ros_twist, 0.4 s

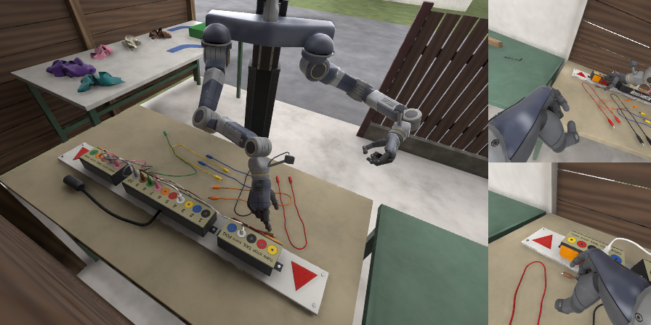R 667 92 838, 11 44 -89, 97 -24 0, 49, tips 15 3 124, 15 91 125, 6 44 74, -9 40 66, -21 39 59. L 400 425 920, 8 -82 -57, -100 -9 0, 11, tips 17 -28 106, 17 -66 108, 7 -44 74, -10 -40 66, -21 -39 60. Base. Camera 1090 8 1482, -72 -4 -70, -12 99 6

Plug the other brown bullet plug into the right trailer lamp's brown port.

right_twist: {linear: {x: 0.006, y: -0.001, z: -0.013}, angular: {x: 0.04, y: 0.12, z: -0.02}}
right_gripper: {position: 0.049}
right_thumb: {thumb_x: 0.000, thumb_y: 0.000, thumb_z: 0.000}
right_index: {index_x: 0.000, index_y: 0.000, index_z: 0.000}
right_middle: {middle_x: 0.000, middle_y: 0.000, middle_z: 0.000}
right_ring: {ring_x: 0.000, ring_y: 0.000, ring_z: 0.000}
right_little: {little_x: 0.000, little_y: 0.000, little_z: 0.000}
left_twist: {linear: {x: 0.000, y: 0.000, z: 0.000}, angular: {x: 0.00, y: 0.00, z: 0.00}}
left_gripper: {position: 0.011}
left_thumb: {thumb_x: 0.000, thumb_y: 0.000, thumb_z: 0.000}
left_index: {index_x: 0.000, index_y: 0.000, index_z: 0.000}
left_middle: {middle_x: 0.000, middle_y: 0.000, middle_z: 0.000}
left_ring: {ring_x: 0.000, ring_y: 0.000, ring_z: 0.000}
left_little: {little_x: 0.000, little_y: 0.000, little_z: 0.000}
cmd_vel: {linear: {x: 0.000, y: 0.000}, angular: {z: 0.000}}
